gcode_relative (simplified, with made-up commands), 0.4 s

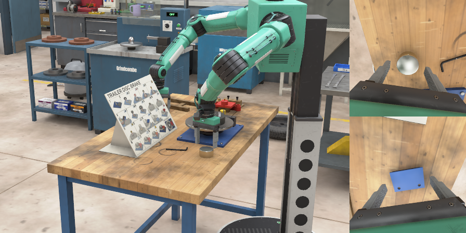R 587 -286 38, 1 1 -100, 100 -9 1, 104. L 360 257 56, -1 1 -100, 78 -63 -2, 82. Base. Camera 489 2236 806, 0 -95 -30, -100 0 0

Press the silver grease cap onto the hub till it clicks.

T2 G91 G1 X-2.5 Y-4.9 Z-32.6 A-0.5 B-1.0 C0.0 S82.0
